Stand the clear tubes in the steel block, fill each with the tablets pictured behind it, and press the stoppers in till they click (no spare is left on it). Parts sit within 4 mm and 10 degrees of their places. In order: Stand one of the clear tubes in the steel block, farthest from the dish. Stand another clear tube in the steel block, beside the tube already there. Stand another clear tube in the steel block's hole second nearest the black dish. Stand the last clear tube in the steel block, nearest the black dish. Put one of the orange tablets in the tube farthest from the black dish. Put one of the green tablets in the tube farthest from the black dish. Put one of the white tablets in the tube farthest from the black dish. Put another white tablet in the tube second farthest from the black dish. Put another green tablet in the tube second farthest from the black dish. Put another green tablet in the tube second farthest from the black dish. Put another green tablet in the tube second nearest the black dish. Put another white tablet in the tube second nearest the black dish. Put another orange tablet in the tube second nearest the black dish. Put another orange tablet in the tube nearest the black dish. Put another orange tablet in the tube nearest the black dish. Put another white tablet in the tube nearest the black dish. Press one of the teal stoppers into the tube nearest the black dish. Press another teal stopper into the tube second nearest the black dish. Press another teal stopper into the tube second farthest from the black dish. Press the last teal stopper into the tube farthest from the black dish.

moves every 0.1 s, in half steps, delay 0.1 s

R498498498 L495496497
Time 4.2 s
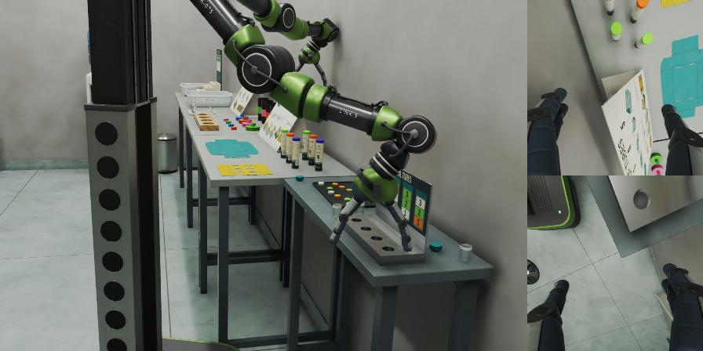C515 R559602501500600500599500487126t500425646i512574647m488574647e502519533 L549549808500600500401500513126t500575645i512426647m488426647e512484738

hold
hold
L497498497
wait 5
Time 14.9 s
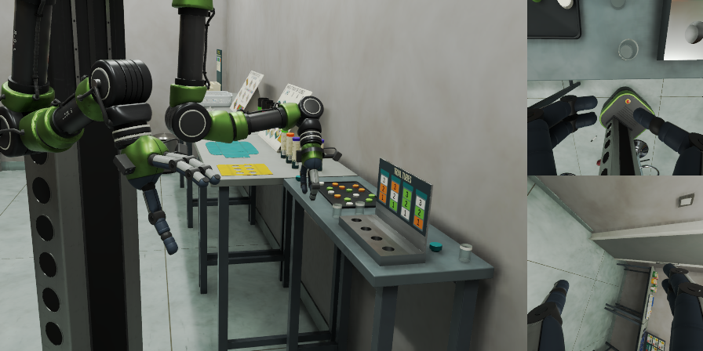C515 R475566432565554446542416466126t500425646i512574647m488574647e383551508 L538610596503600503510503401043t500531630i512470631m488470631e455555580

L555480508495506505500
L564494504
L564498502497504503500
L554494503498504502500
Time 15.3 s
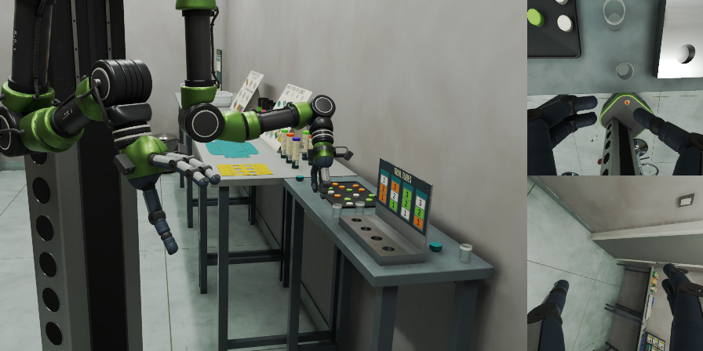C515 R475566432565554446542416466126t500425646i512574647m488574647e383551508 L547609597501600501508501400043t500531630i512470631m488470631e466556584

R498500500 L535498503
L517512502
L504516501
hold
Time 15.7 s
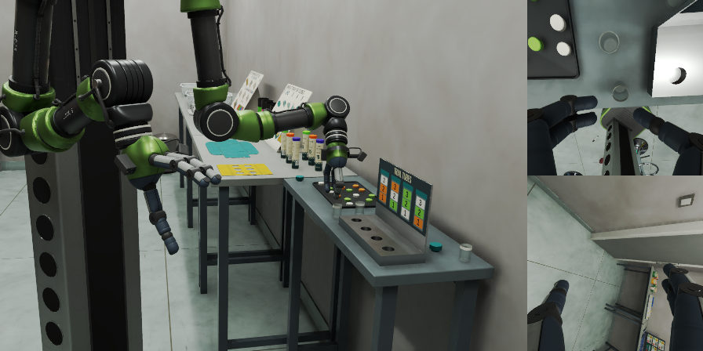C515 R475566432565554446542416466126t500425646i512574647m488574647e383551508 L553609597500600500506500400043t500531630i512470631m488470631e471555586

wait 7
L498498500
hold
hold
L498486500
L498476500
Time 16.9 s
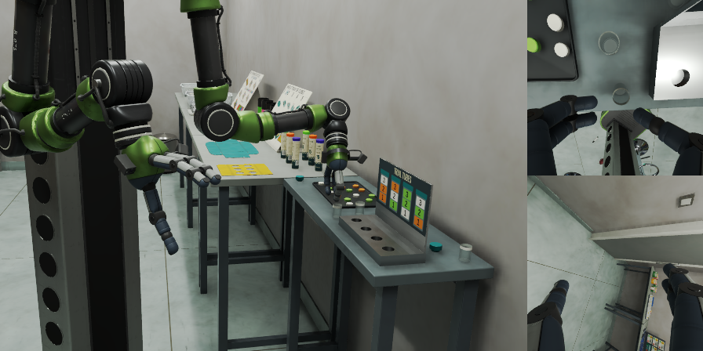C515 R475566432565554446542416466126t500425646i512574647m488574647e383551508 L553610597500600500506500400043t500531630i512470631m488470631e471555586

L498472500
L500478498
L505490493
L510502488
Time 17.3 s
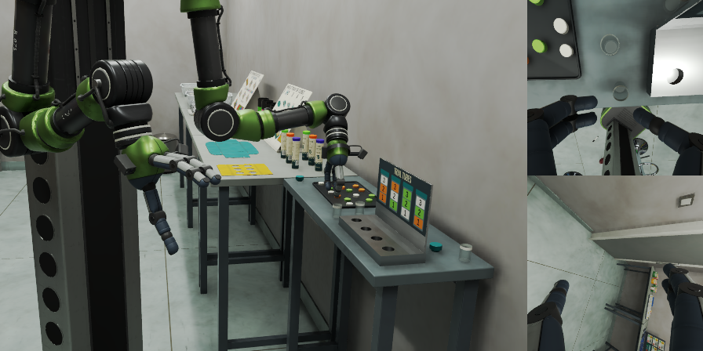C515 R475566432565554446542416466126t500425646i512574647m488574647e383551508 L554606597500600500506500400043t500531630i512470631m488470631e471555586

L511510485
L508514488
L503518493
L498522498
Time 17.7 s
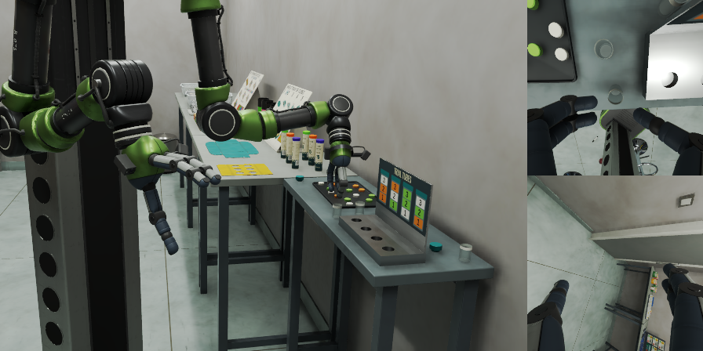C515 R475566432565554446542416466126t500425646i512574647m488574647e383551508 L556608595500600500506500400043t500531630i512470631m488470631e472555586

L496516501
hold
L498502500
hold
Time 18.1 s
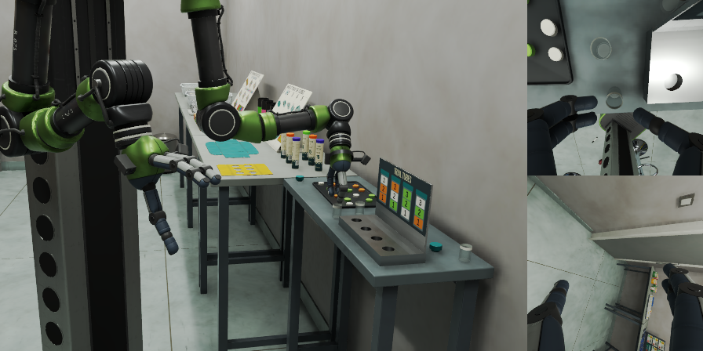C515 R475566432565554446542416466126t500425646i512574647m488574647e383551508 L555610595500600500506500400043t500531630i512470631m488470631e472555586

hold
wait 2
L498518500500502498500t500495500i500505500m500505500
L500538500
L498550500t500495500i500505500m500505500
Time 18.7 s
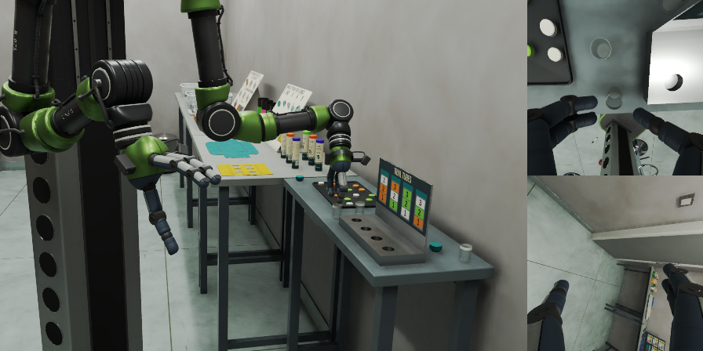C515 R475566432565554446542416466126t500425646i512574647m488574647e383551508 L556612595500600500506500400039t500529630i512472631m488472631e472555586

L500546500t500495500i500505500m500505500
L498532500t500495500i500505500m500505500
L498520500500500500500t500495500i500505500m500505500
Lt500495500i500505500m500505500
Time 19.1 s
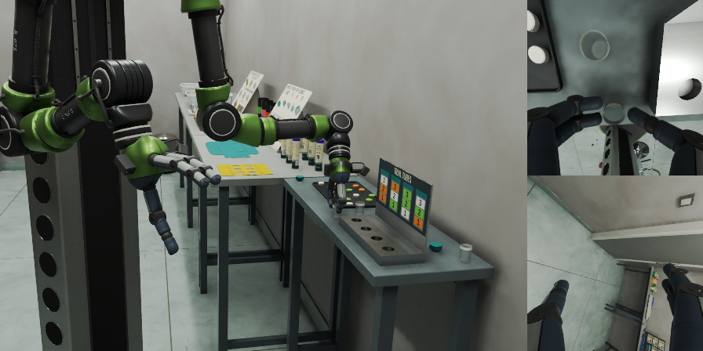C515 R475566432565554446542416466126t500425646i512574647m488574647e383551508 L556620595500600500505500400027t500522629i512478631m488478631e473555586

Lt500495500i500505500m500505500
Lt500495500i500505500m500505500
Lt500500499i500501500m500505500
Lt500499499i500501499m500501499
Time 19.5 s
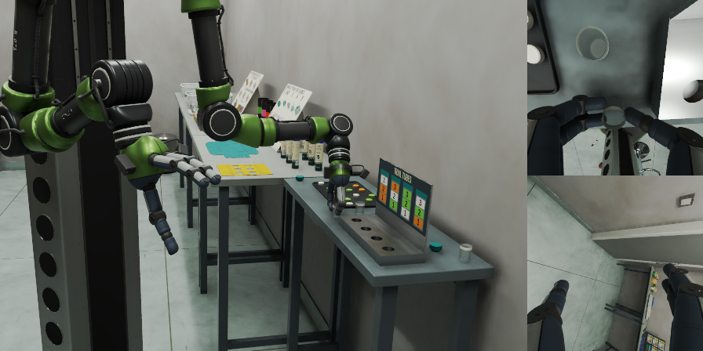C515 R475566432565554446542416466126t500425646i512574647m488574647e383551508 L556620595500600500505500400018t500518630i512482631m488483631e473555586

L498498500t500496498i500503498m500501498
L498490500m500501498
L498480498t500495498m500502499
L497466486500504498500
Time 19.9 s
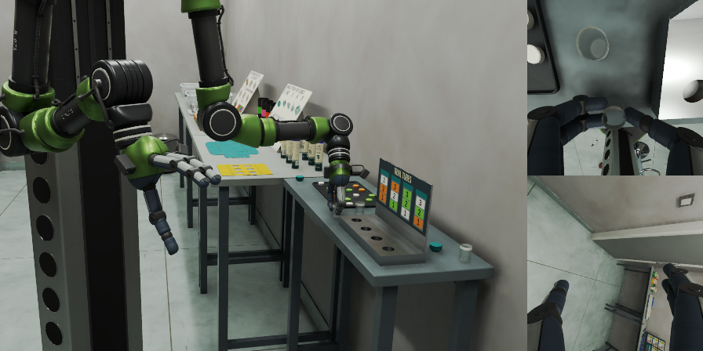C515 R475566432565554446542416466126t500425646i512574647m488574647e383551508 L556620595500600500505500400018t500518629i512482631m488483630e473555586

L494456471500510498500i500504498m500503499
L494450442499520496500
L494450415499530496500
L507462392500536498500
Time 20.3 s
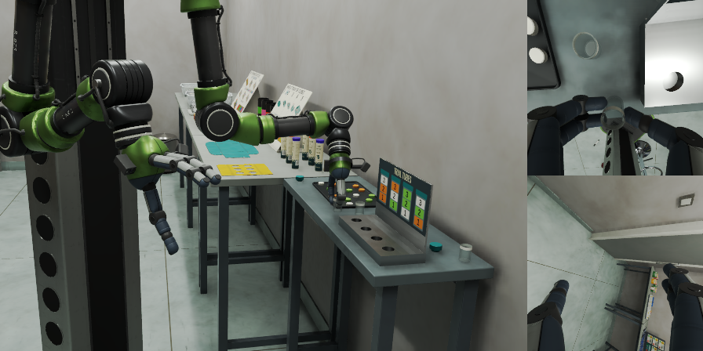C515 R475566432565554446542416466126t500425646i512574647m488574647e383551508 L555613589502600500498500400017t500517629i512482631m488483630e471555585

L520476377500540500500
L536490372500540502500t500496498i500505498m500504498
L539498369498540502500t500495498
L539502369498538502500
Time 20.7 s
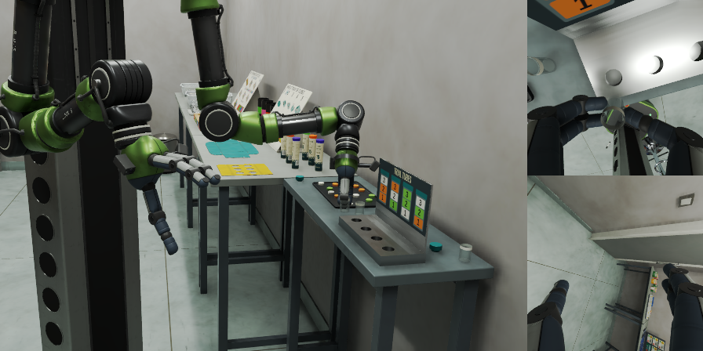C515 R475566432565554446542416466126t500425646i512574647m488574647e383551508 L559609569502600500475501403017t500517629i512482631m488483630e478555583

L535502370498538500500
L536500372500536500500
L534500376500536500500
L531498389500532500500
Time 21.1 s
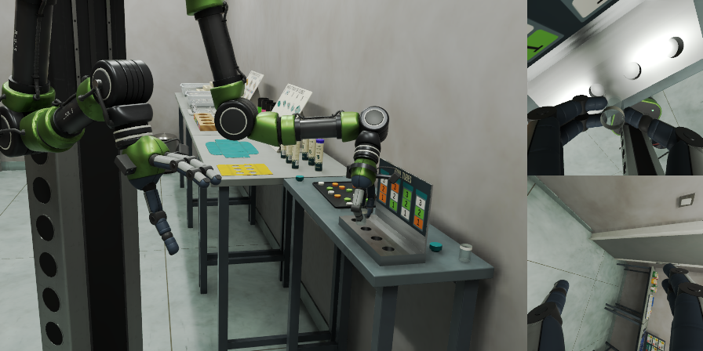C515 R475566432565554446542416466126t500425646i512574647m488574647e383550508 L566609547501600500455501411017t500517629i512482631m488483630e490552577

L525498407498528500500
L516504433498520500500
L509510457498512500500
L502510479
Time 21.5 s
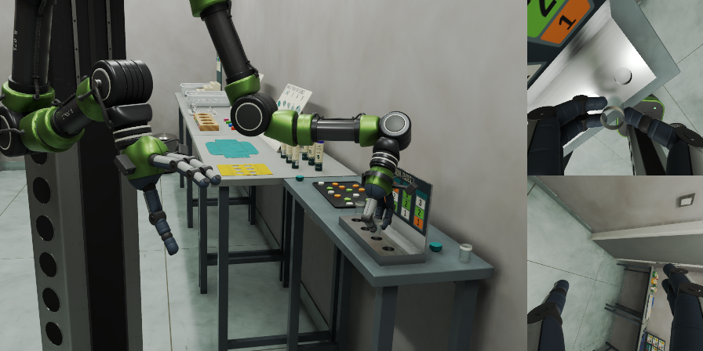C515 R475567432565554446542416466126t500425646i512574647m488574647e383550508 L570610531500600500441500419017t500517629i512482631m488483630e498548571

hold
L498500498
hold
hold
hold
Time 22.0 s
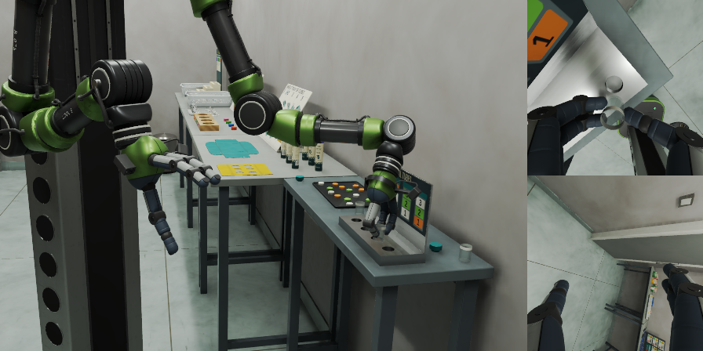C515 R475566432565554446542416466126t500425646i512574647m488574647e383550508 L570611529500600500440500420017t500517629i512482631m488483630e499548571

L498498500500502500500
hold
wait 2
L515504493
L527508484500498500500
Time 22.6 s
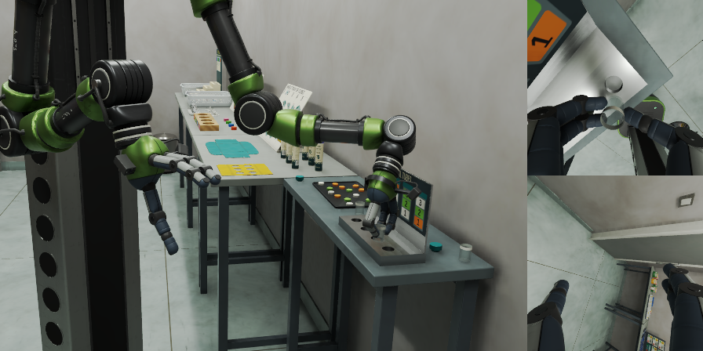C515 R475566432565554446542416466126t500425646i512574647m488574647e383550508 L570611529500600500440500420017t500517629i512482631m488483630e500547571

L531510481
L523510485
L510514492
L503516497
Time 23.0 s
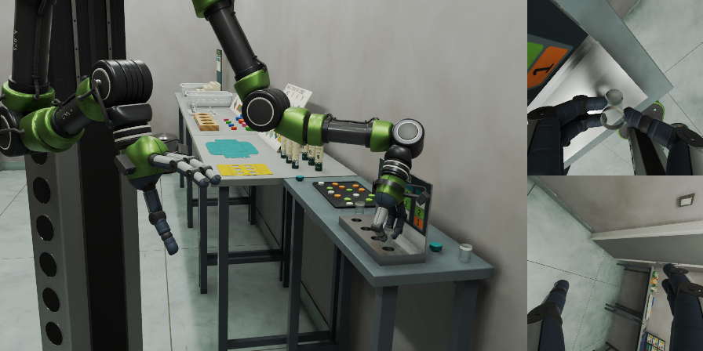C515 R475567432565554446542416466126t500425646i512574647m488574647e383550508 L575613526500600500440500420017t500517629i512482631m488483630e505545569

L498520500
L498518500
L498514500
hold
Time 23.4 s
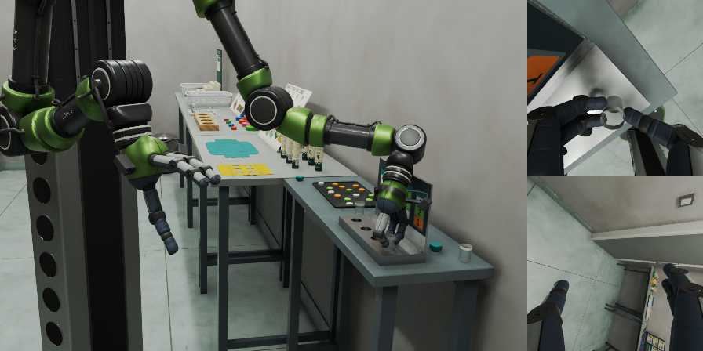C515 R475566432565554446542416466126t500425646i512574647m488574647e383550508 L575616526500600500440500420017t500517629i512482631m488483630e506544568

hold
Lt500496498i500506497
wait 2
Lt500498499i500503498m500502499
Lt500500501i500500501m500501500
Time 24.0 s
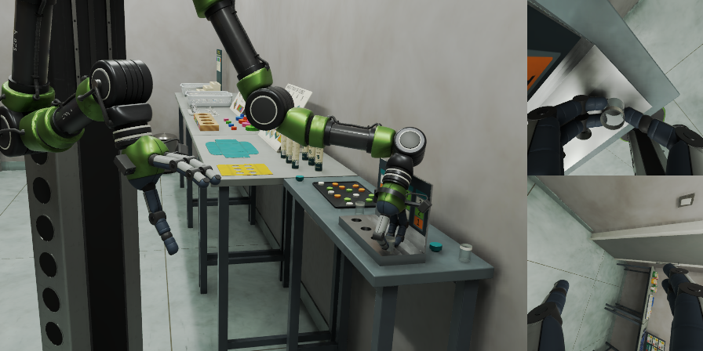C515 R475566432565554446542416466126t500425646i512574647m488574647e383550508 L575617526500600500440500420017t500517629i512482631m488483630e506544568

Lt500501500i500498500m500498500
L498496500t500503500i500497500m500497500
Lt500504499i500496499m500496499
Lt500508500i500492500m500492500
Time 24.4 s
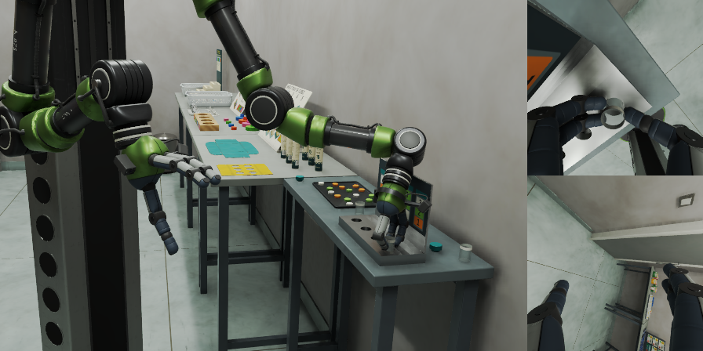C515 R475566432565554446542416466126t500425646i512574647m488574647e383550508 L575617526500600500440500420022t500520629i512480631m488481631e506544568

Lt500511500i500490500m500489500
hold
Li500496500m500495500
hold
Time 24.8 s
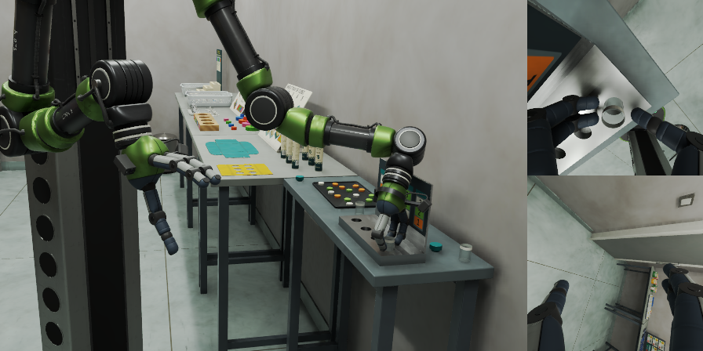C515 R475566432565554446542416466126t500425646i512574647m488574647e383550508 L575617526500600500440500420042t500530629i512471631m488471630e506544568

L498492500
L498478502
L497464503
L495454503
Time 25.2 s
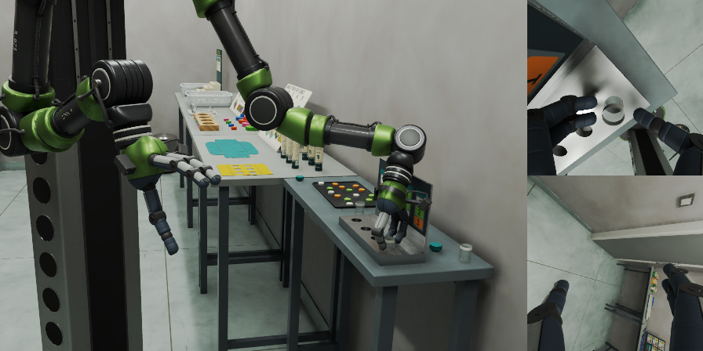C515 R475566432565554446542416466126t500425646i512574647m488574647e383550508 L575614526500600500440500420044t500531629i512470631m488470630e505545569

L478456519501492494500
L451462546503482487500
L434468572505470485500
L433468588505460485500
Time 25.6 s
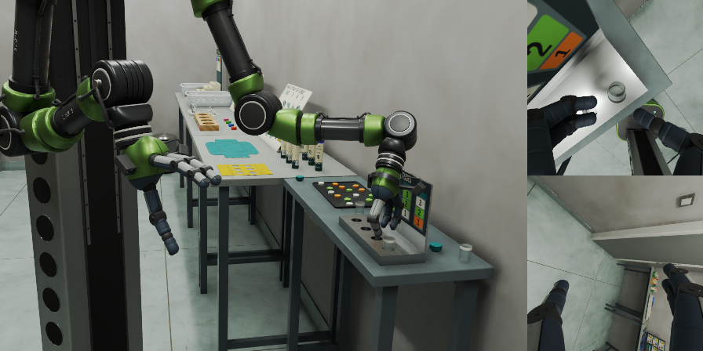C515 R475567432565554446542416466126t500425646i512574647m488574647e383550508 L570608532506600501447504415044t500531629i512470631m488470630e493550573

L451466597502454489500
L479466599499452496500
L503468600496452501500
L517470597495452505500
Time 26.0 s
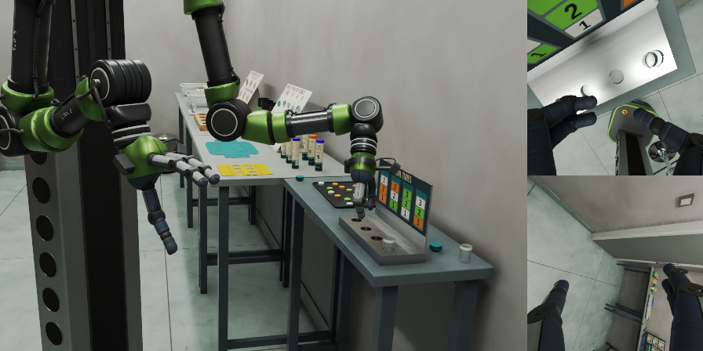C515 R475566432565554446542416466126t500425646i512574647m488574647e383551508 L564602548509600503472505404044t500531629i512470631m488470630e480554580

L523472595493452506500
L520476594493452506500
L516482595495450503500
L510488594497450503500
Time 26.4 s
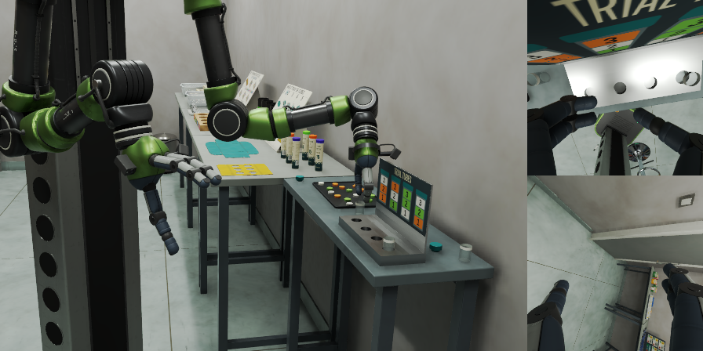C515 R475566432565554446542416466126t500425646i512574647m488574647e383550508 L568598564505600501501501400044t500531629i512470631m488470630e479554583

L504496593498450502500
L498502595498452502500
L488508597498452502500
L481512600496452501500
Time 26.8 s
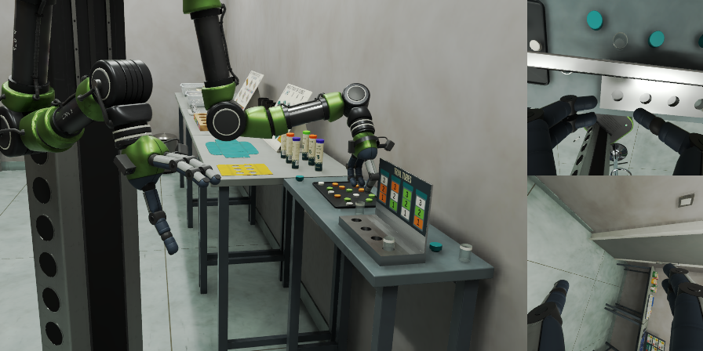C515 R475566432565554446542416466126t500425646i512574647m488574647e383551508 L568598581503600500529499404044t500531629i512470631m488470630e477555585

L475516602496452501500
L471518601494452501500
L475520591494452501500
L484520577494452501500
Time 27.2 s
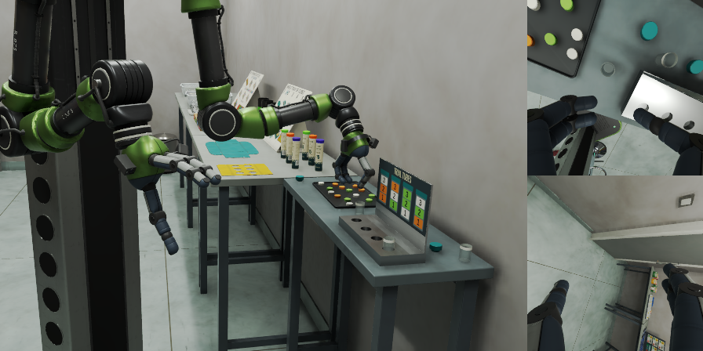C515 R475566432565554446542416466126t500425646i512574647m488574647e383551508 L564601597503600497555496417044t500531629i512470631m488470630e472555586

L502522555498452500500
L521522532502454502500
L535522511505456503500
L543522493505462503500
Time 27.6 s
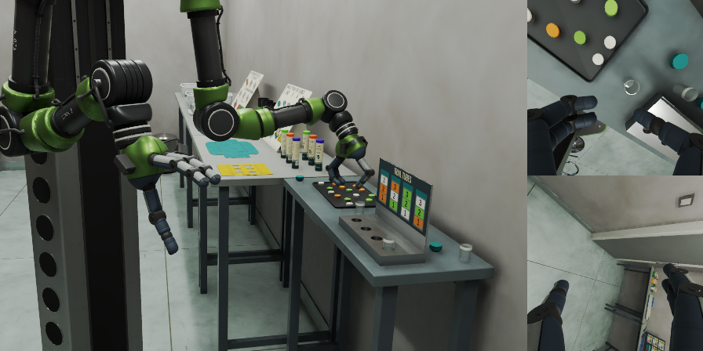C515 R475566432565554446542416466126t500425646i512574647m488574647e383551508 L567605605502600497576497435044t500531629i512470631m488470630e472555586

L542524485505470503500
L533528483505480503500
L522524489502488502500
L509516494
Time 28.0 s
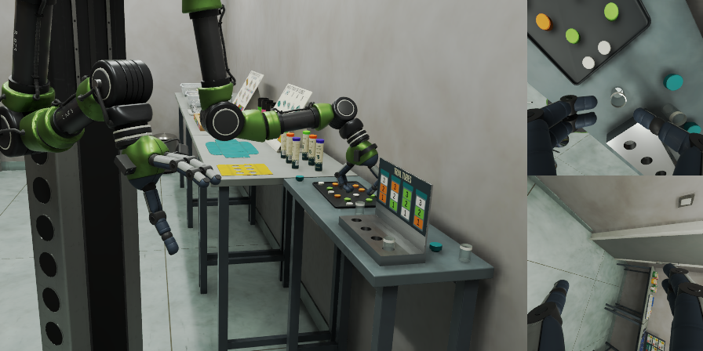C515 R475566432565554446542416466126t500425646i512574647m488574647e383551508 L573610602500600500584500446044t500531629i512470631m488470630e475555587

L502506498
hold
hold
hold
hold
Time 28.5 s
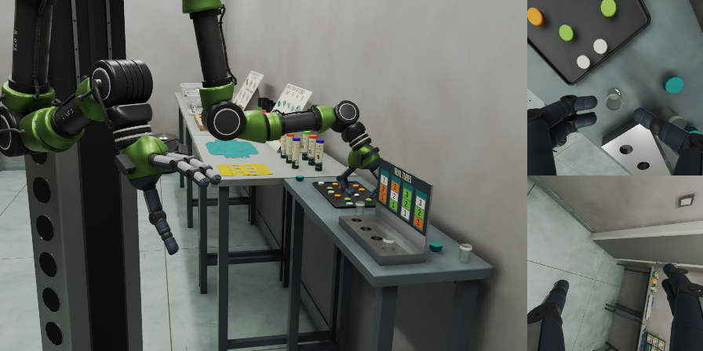C515 R475566432565554446542416466126t500425646i512574647m488574647e383551508 L573611602500600500585500447044t500531629i512470631m488470630e476555587

hold
L498518498t500495500i500505500m500505500
L496538499502498500500
L496548499t500495500i500505500m500505500
L496544499t500495500i500505500m500505500
L498530498t500495500i500505500m500505500
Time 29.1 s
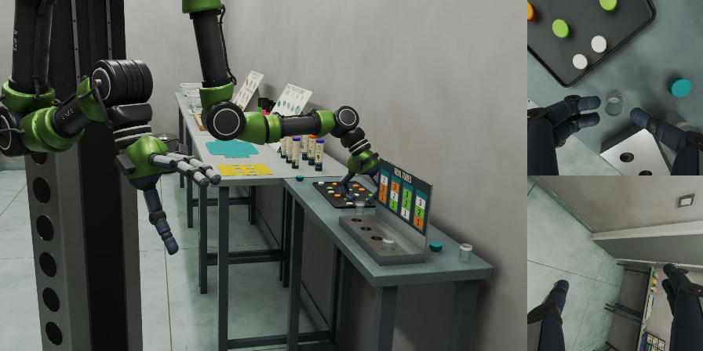C515 R475566432565554446542416466126t500425646i512574647m488574647e383551508 L573617602500600500585500448034t500526629i512475631m488475630e475555587

L498518500t500495500i500505500m500505500
L498508500t500495500i500505500m500505500
Lt500495500i500505500m500505500
Lt500495500i500505500m500505500
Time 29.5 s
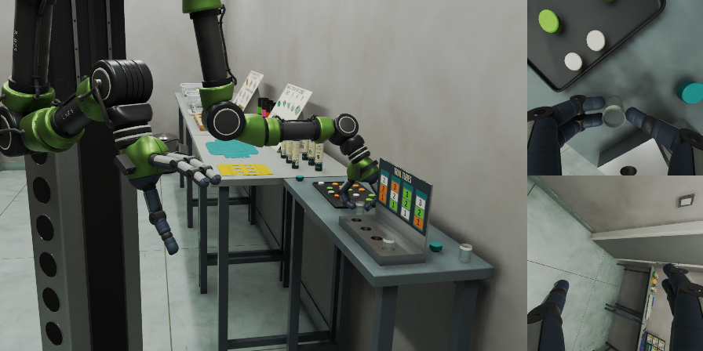C515 R475566432565554446542416466126t500425646i512574647m488574647e383551508 L573620602500600500585500448021t500520629i512481631m488481630e476555587

Lt500501500i500501499m500505500
Lt500499499i500502499m500501500
L498498500t500496498i500503498m500501499
L498490500t500495498
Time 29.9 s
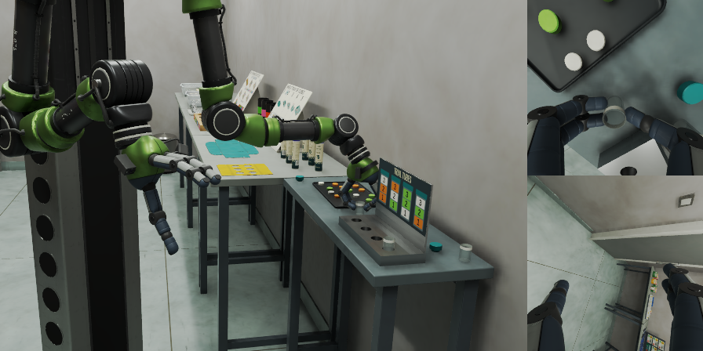C515 R475566432565554446542416466126t500425646i512574647m488574647e383551508 L573620602500600500585500448019t500519629i512483631m488484631e476555587

L496480501m500502499
L487470499498498498500t500496498
L473464498495496497500i500504498m500503498
L447466491493494495500
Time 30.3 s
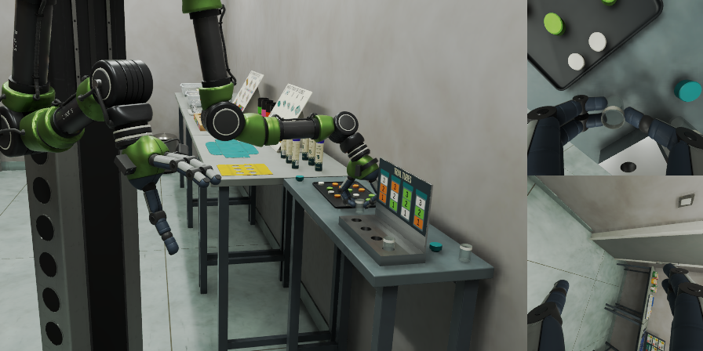C515 R475566432565554446542416466126t500425646i512574647m488574647e383551508 L572617602501600500586499448018t500518629i512482631m488483631e473555586

L426470481492494493500
L426474453
L443476424497498497500
L479478396
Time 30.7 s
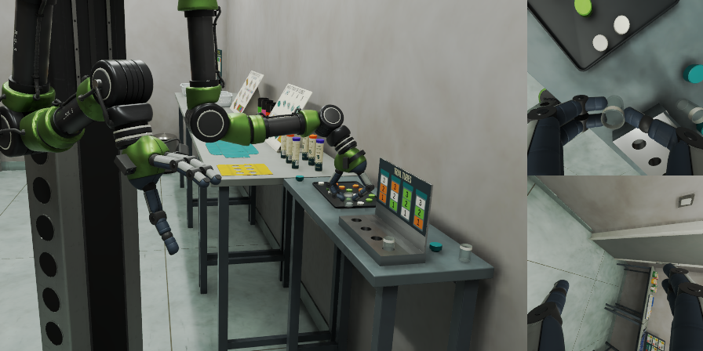C515 R475566432565554446542416466126t500425646i512574647m488574647e383551508 L562612597504600496587495451018t500518629i512482631m488483630e460556582

L510484377500502502500
L531490368501504504500
L535496368501506504500
L530500367501506504500
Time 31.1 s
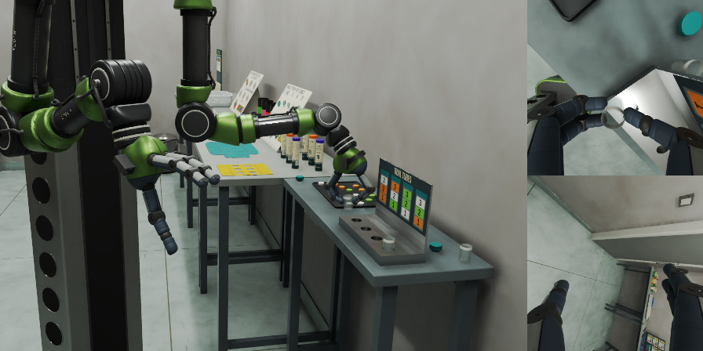C515 R475566432565554446542416466126t500425646i512574647m488574647e383551508 L563609577503600497586496450018t500518629i512482631m488483630e461556583

L522502366500506502500
L516502368500504502500t500495498i500505498m500504498
L511500373502504502500
L512498387
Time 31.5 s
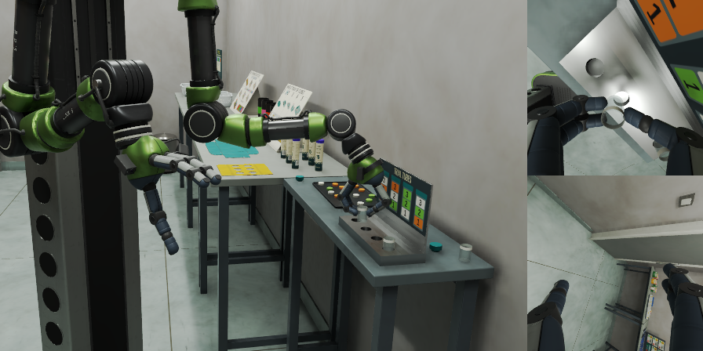C515 R475566432565554446542416466126t500425646i512574647m488574647e383551508 L567610554501600498585499447017t500518629i512482631m488483630e468556582

L510498404502500500500
L507502431500498500500t500496498
L504506454500498500500t500497499i500504498m500503498
L501508477
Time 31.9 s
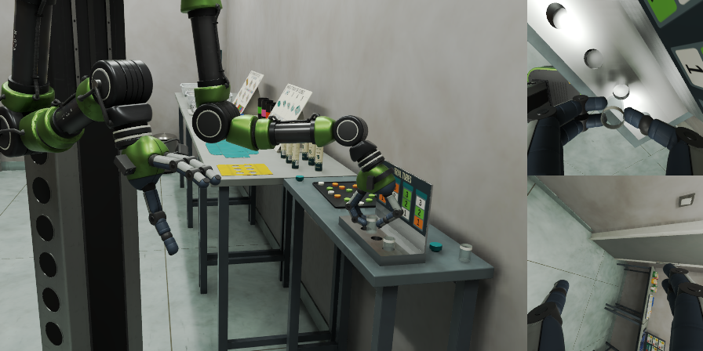C515 R475567432565554446542416466126t500425646i512574647m488574647e383551508 L569610538500600500585500447017t500517629i512482631m488483630e474555579

hold
hold
hold
hold
hold
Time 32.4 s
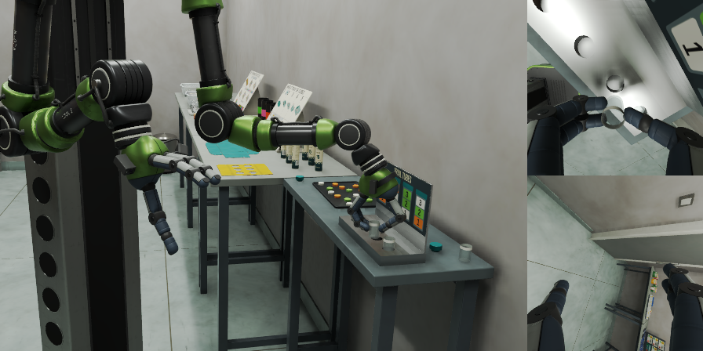C515 R475567432565554446542416466126t500425646i512574647m488574647e383550508 L569611536500600500585500447018t500518629i512482631m488483630e474555578

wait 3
L506502517
L515506532
L518510535
L514512528
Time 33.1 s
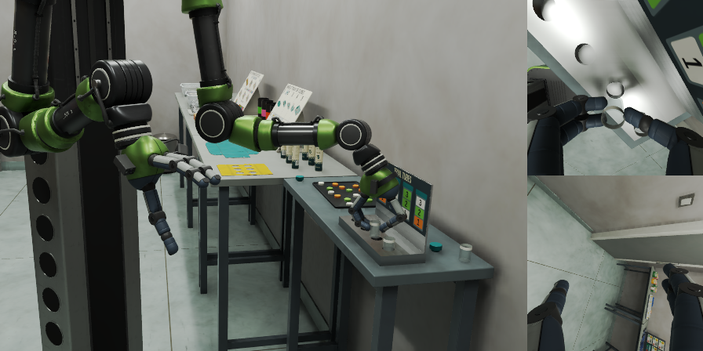C515 R475566432565554446542416466126t500425646i512574647m488574647e383550508 L571612540500600500585500447018t500518629i512482631m488483630e475555579

L505514515
L502518508
L498518502
L498520500
